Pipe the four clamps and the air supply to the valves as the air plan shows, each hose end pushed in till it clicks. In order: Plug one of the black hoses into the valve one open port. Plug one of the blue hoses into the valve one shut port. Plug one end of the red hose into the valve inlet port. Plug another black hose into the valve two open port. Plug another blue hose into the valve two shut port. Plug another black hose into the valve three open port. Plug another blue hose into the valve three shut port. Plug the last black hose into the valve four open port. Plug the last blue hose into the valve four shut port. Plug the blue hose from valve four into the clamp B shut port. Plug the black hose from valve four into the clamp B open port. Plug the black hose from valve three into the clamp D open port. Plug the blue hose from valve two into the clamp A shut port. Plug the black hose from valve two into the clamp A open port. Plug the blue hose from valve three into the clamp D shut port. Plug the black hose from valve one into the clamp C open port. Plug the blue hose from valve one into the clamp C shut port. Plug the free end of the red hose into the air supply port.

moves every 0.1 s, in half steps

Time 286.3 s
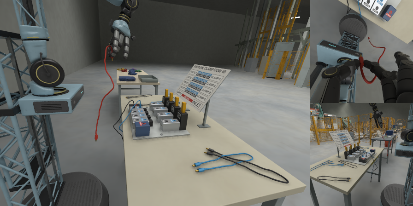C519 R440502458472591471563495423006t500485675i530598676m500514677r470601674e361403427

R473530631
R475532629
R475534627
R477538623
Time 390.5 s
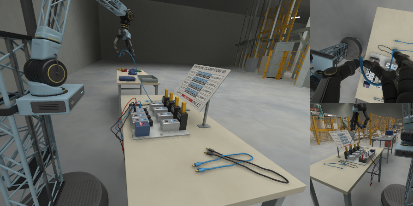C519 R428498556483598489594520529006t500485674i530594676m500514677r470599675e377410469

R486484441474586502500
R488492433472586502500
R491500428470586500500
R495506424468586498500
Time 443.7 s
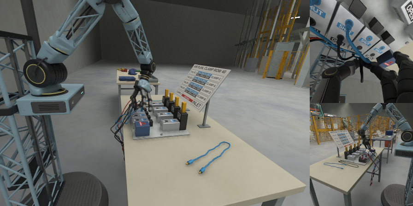C519 R473578467479588457578488438006t500484675i530595677m500513677r470595676e444434432

R496430502491494491500
R500434498492494495500e454466501
R511454477496498498500e469478486
R515476459500502504500e484488475
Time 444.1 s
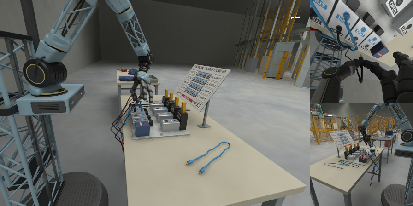C519 R473567465485587453579482441006t500484675i530595677m500513677r470595676e434426433

R517498453504504506500e500500470
R517516459507506508500
R510536475507506508500
R503550492506504506500
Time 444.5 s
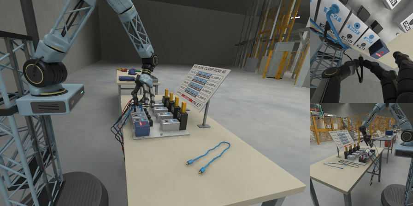C519 R476571457478588458577490437006t500484675i530595677m500513677r470595676e436427427

R500556500504504504500
R500552502504504504500
R497538508e530524496
R493524518
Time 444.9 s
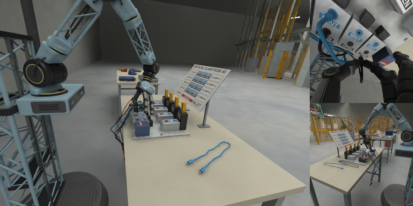C519 R476581458475588460576493435006t500484675i530595677m500513677r470595676e444434426

R488510529500498498500
R486504535498498498500
R486500535498498496500
R488500531
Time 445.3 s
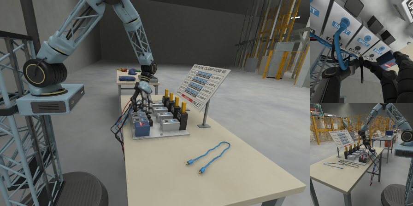C519 R473582465477588459577491437006t500484675i530595677m500513677r470595676e445434431

R493498518
hold
R500500502500500500500
hold
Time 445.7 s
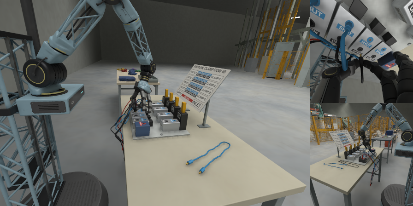C519 R472582467477588459577490437006t500484675i530595677m500513677r470595676e445434432

hold
hold
hold
R500498500
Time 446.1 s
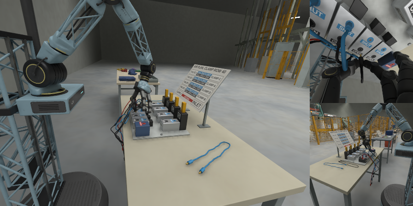C519 R472582467477588459577490437006t500484675i530595677m500513677r470595676e445434433

hold
hold
hold
hold
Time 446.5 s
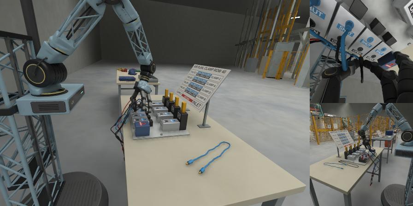C519 R472582467477588459577490437006t500484675i530595677m500513677r470595676e445434432

hold
hold
hold
hold
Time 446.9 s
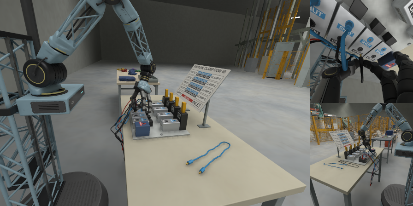C519 R472582467477588459577490437006t500484675i530595677m500513677r470595676e445434432

hold
hold
hold
hold
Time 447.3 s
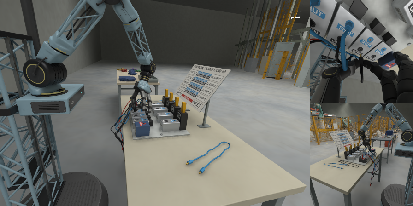C519 R472582467477588459577490437006t500484675i530595677m500513677r470595676e445434432

hold
hold
hold
hold
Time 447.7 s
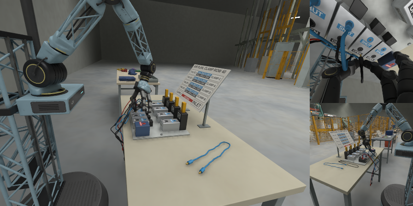C519 R472582467477588459577490437006t500484675i530595677m500513677r470595676e445434432

hold
hold
hold
hold
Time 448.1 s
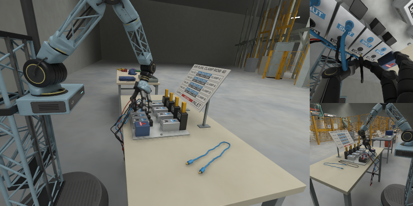C519 R472582467477588459577490437006t500484675i530595677m500513677r470595676e445434432

hold
hold
hold
hold
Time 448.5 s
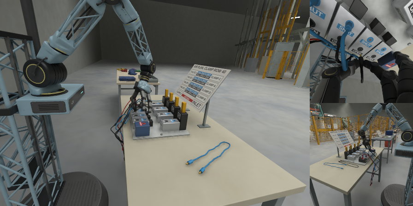C519 R472582467477588459577490437006t500484675i530595677m500513677r470595676e445434432

hold
hold
hold
hold
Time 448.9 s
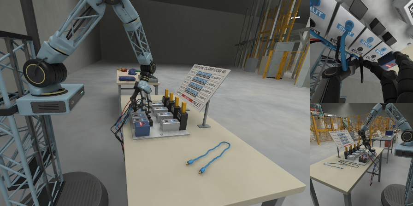C519 R472582467477588459577490437006t500484675i530595677m500513677r470595676e445434432

hold
hold
hold
hold
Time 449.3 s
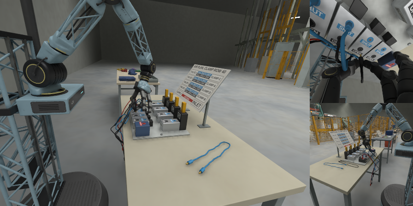C519 R472582467477588459577490437006t500484675i530595677m500513677r470595676e445434432

hold
hold
hold
hold
R502508506496500502500
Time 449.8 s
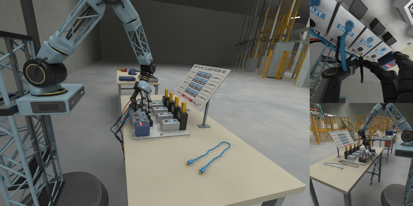C519 R472582467477588459577490437006t500484675i530595677m500513677r470595676e445434432

R507516510494500504500
R511520513494500504500e531530512
R509518509494500502500
R502514504
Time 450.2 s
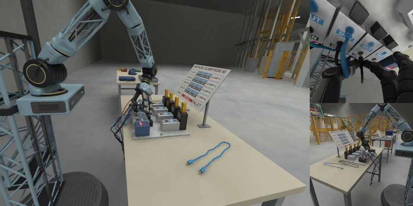C519 R474585469475586456577490437006t500484675i530595677m500513677r470595676e450439435

R498510498
R496508494
R498508494500502500500
R498506498
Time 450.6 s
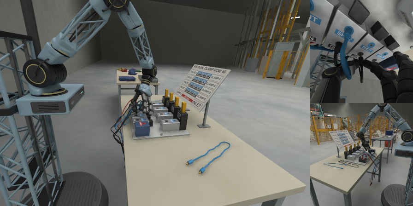C519 R473587468475586456577491437006t500485675i530595677m500513677r470595676e451440435

R498506498
R498508500
R500508502
R502510502
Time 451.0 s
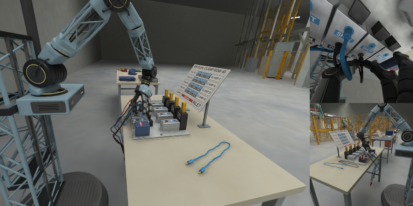C519 R473588468475586456577491437006t500485675i530595677m500513677r470595676e451440435

R502512504
hold
hold
hold
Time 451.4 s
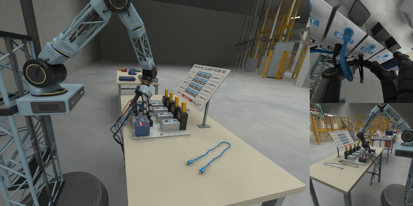C519 R473589468474586456577491437006t500485675i530595677m500513677r470595676e452441435

hold
hold
hold
hold
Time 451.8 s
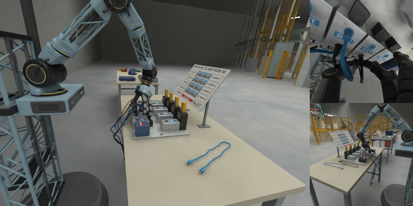C519 R473589468474586456577491437006t500485675i530595677m500513677r470595676e452441435

hold
hold
hold
hold
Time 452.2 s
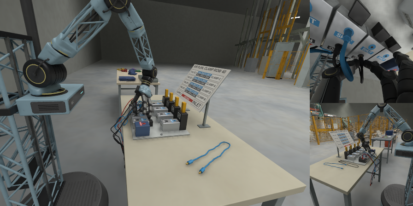C519 R473589468474586456577491437006t500485675i530595677m500513677r470595676e452441435

R498512500
R498520498
R498522498
R498522498
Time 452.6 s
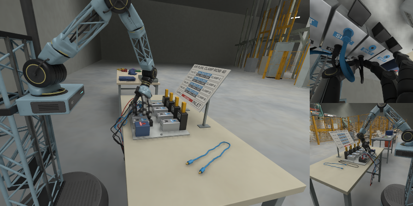C519 R473590468474586456577491437006t500485674i530595677m500514677r470595676e452441435

R498522498
R500522500
hold
hold
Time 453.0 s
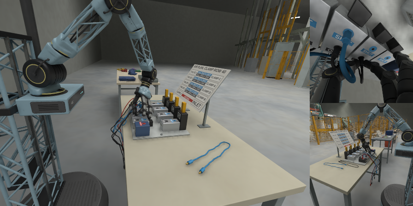C519 R473591467475586457577491437006t500485674i530595677m500514677r470595676e453442435

hold
R500508500
R500502500
R500498500e504504502
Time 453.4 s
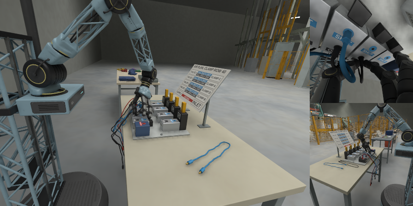C519 R473591467475586457577491437006t500485675i530595677m500514677r470595676e452442435

R500496500
hold
hold
hold
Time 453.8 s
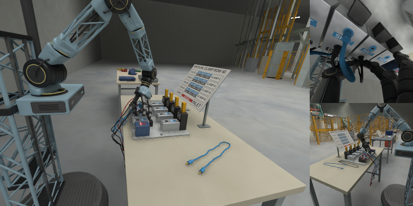C519 R473591467475587457577491437006t500485675i530595677m500513678r470595676e452442434

hold
R500504502
R500510502
R500514500
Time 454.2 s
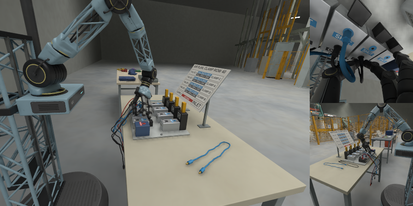C519 R473591467475586457577491437006t500485675i530595677m500514677r470595676e453442435

R500518500
R500518500
hold
hold
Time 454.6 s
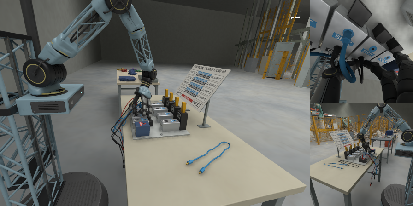C519 R473591467475586457577491437006t500485674i530595677m500514677r470595676e453442435

hold
R500510500
R500504500
R500502500
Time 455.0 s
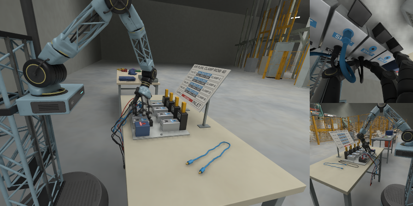C519 R473591467475586457577491437006t500485674i530595677m500514677r470595676e453442435

R500500500
R500498500
hold
hold
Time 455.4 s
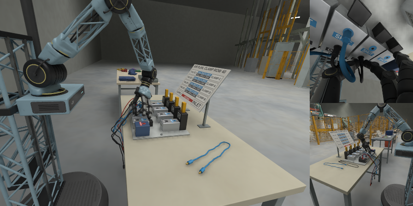C519 R473591467475586457577491437006t500485675i530595677m500513678r470595676e452442435

hold
hold
R500500500496502502500t500529485i500501499m500455471r500501499
R500500500498502502500t500518491i500510495m500470483r500510495
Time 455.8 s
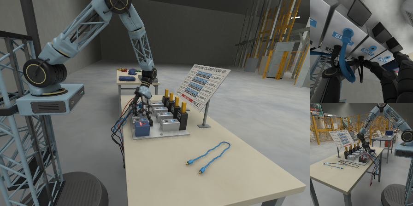C519 R473591467474586457577492437006t500485675i530595676m500513678r470595676e453442435

R500500500500504502500t500500498i500517491m500494496r500520488
R500498502500504502500t500491501i500522487m500509500r500525483
R502490504t500490501i500516489m500511501r500518487
R505480508t500490501i500511491m500511501r500512491
